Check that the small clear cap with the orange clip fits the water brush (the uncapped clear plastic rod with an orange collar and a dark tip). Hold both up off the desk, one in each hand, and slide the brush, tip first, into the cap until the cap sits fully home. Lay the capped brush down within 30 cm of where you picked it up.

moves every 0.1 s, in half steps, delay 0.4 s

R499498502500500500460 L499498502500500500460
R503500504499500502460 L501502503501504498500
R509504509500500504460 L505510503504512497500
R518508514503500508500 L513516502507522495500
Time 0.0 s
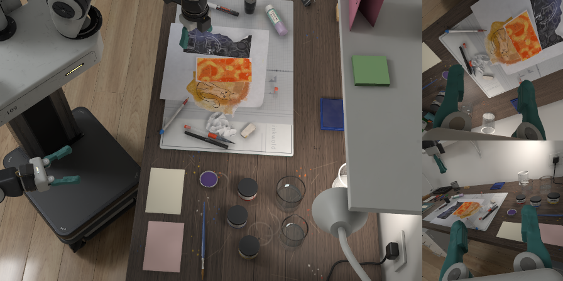C561 R417812408593507535536499407072e310758401 L491804498500600500576500565072e424714512

R527510518503500511460 L519522503509530491500
R532514521503500515479 L521526504510534489500
R536516525503502517500 L520526506510536489500
R537518528503502517500 L520524506512536490500
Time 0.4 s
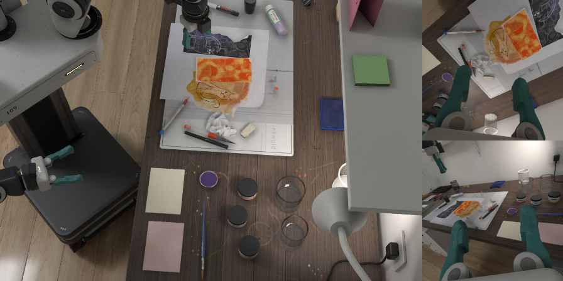C561 R419813408593509535535501407060e311758401 L492806498502600502580498561043e424714512

R538518531503502517500 L521524506512536490500
R540518532502502519500 L524524506510536489500
R540518532502504519500 L524522506510536489500
R539518533502504519500 L521522506511534492500
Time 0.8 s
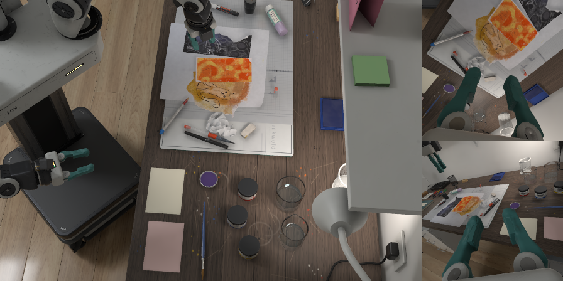C561 R426816413592518535535507406027e316759398 L496812498510599508592488538032e428715510

R538518535500504518500 L521522506511536492500
R536518534500504518500 L524520506512536490500
R535518536501504516500 L524520506512536490500
R535518536499504515500 L524520506511536492500
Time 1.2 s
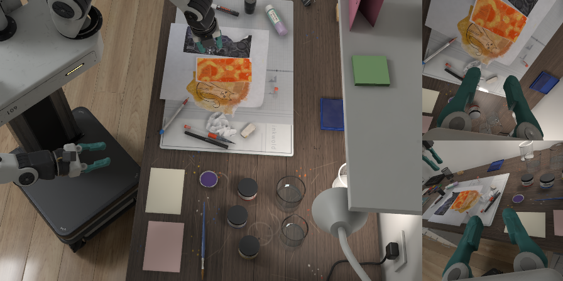C561 R435821419589529534532513406027e323762395 L502817499519598512597480512032e432717509

R534516535499504515500 L524520506511536492500
R534518535498506517500 L526520506511536492500
R535518536498506517500 L526520506511536492500
R535518536499508515500 L526518506511536492500
